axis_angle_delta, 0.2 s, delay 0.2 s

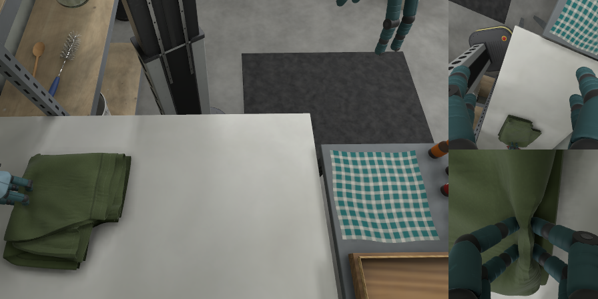R 154 -551 66, 8 14 -99, -50 -85 -16, 6, tips 19 -10 128, 19 12 127, -19 14 130, -19 -9 128. L 344 259 396, -2 -10 -100, 99 -15 0, 112, tips 18 66 131, 19 -67 131, -19 -66 131, -19 66 131. Base. Camera 587 -198 790, -35 20 -91, 51 86 0

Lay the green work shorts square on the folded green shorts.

right position: -0.1 -0.1 -1.3; rotation: -0.65 -0.08 0.76 0.2; gripper: 0.0; thumb: 0.0 2.2 -1.4; index: 0.0 -2.9 -1.8; middle: 0.0 -3.7 -2.7; ring: 0.0 3.5 -2.5
left position: 0.0 0.0 0.0; rotation: -0.90 0.43 -0.07 0.1; thumb: 0.0 0.0 0.0; index: 0.0 0.0 0.0; middle: 0.0 0.1 0.0; ring: 0.0 0.0 0.0
base: 0.0 0.0 0.0
